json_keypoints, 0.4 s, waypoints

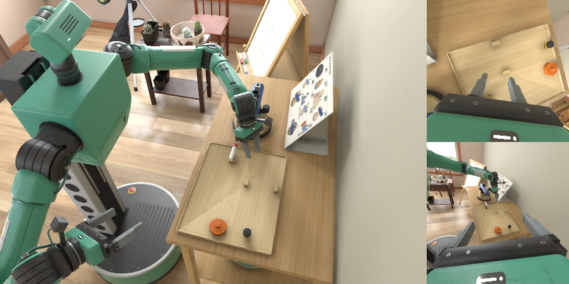R 369 -373 406, 45 84 -30, 87 -34 35, 110. L 634 112 159, 26 -28 -92, -52 -84 11, 48. Base. Camera 690 -663 1100, -18 63 -75, 97 23 -4
{"right": {"points": [315.4, -473.7, 442.2, 312.6, -350.8, 383.1, 425.9, -394.7, 429.1]}, "left": {"points": [602.3, 145.7, 269.8, 615.8, 83.2, 162.7, 651.5, 140.8, 155.3]}, "base": [0.0, 0.0, 0.000]}

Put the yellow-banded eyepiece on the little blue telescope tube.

{"right": {"points": [315.4, -474.1, 442.3, 312.6, -351.1, 383.2, 425.8, -395.0, 429.4]}, "left": {"points": [576.4, 13.6, 222.4, 601.5, -61.7, 126.2, 645.6, -9.9, 121.3]}, "base": [0.0, 0.2, 0.000]}
